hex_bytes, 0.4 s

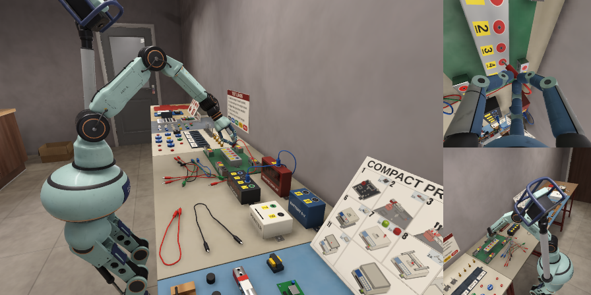R 60 380 1191, 54 83 -13, 81 -56 -19, 5, tips 0 -16 146, 8 4 144, -7 3 144. Base. Camera 499, 0 33 94, 100 1 0

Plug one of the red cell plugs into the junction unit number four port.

7D57C37EE57477675CFFF800800800800800800800800800800800800
